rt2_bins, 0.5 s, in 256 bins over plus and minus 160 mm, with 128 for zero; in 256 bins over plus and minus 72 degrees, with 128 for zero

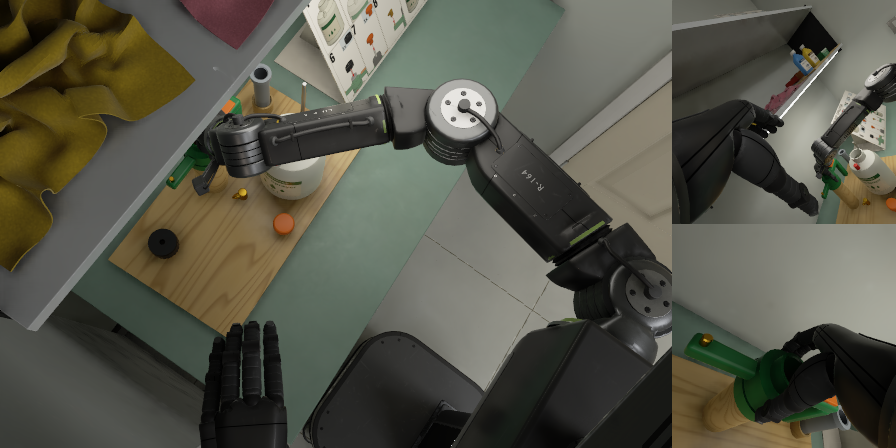R 700 -108 181, 12 -2 -99, 98 -18 12, 59, tips 13 2 106, 20 72 105, 6 73 105, -9 34 52, -18 34 47. L 360 122 537, 37 -44 -82, -53 63 -57, 81, tips 13 10 103, 18 -89 104, 3 -90 105, -11 -90 102, -24 -88 86. Base. Camera 347 113 1039, 10 -28 -96, -80 -60 9

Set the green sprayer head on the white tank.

0 128 129 173 128 128 128 116 128 128 128 128 128 128 128 128 128 128 128 125 127 128 126 128 128 128 128 128 128 0 128 128 128 128 128 128 128 128 128 128 128 128 128 128 128 128 128 128
